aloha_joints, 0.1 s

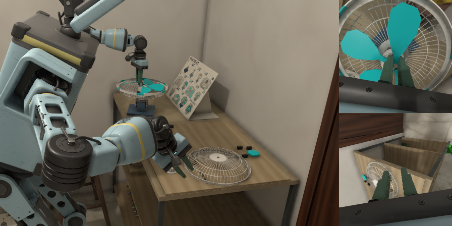R joints 83 75 -72 130 55 -56 127, 477 -291 173, 56 22 -80, -72 -33 -60, 23. L joints 75 94 -57 91 93 -85 -156, 370 627 189, 0 0 -100, -45 89 0, 11. Torso joints 438. Base. Camera 262 -1235 754, 14 92 -37, 99 -13 7
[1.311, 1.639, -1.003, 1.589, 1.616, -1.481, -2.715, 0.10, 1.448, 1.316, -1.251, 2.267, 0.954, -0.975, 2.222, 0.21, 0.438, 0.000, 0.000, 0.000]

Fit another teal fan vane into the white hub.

[1.311, 1.636, -1.002, 1.594, 1.612, -1.485, -2.712, 0.00, 1.448, 1.315, -1.251, 2.267, 0.954, -0.975, 2.222, 0.21, 0.438, 0.000, 0.000, 0.000]
